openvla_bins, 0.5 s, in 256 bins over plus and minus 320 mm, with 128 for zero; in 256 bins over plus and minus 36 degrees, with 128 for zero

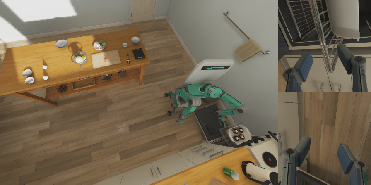R 619 485 1447, 2 75 66, -13 -65 75, 46. L 1373 542 1517, 26 97 -4, 12 -7 -99, 43. Base. Camera 2128, 4 -37 -93

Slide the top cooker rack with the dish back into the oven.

128 128 128 128 128 128 101 132 142 128 127 128 127 88 128 128 128
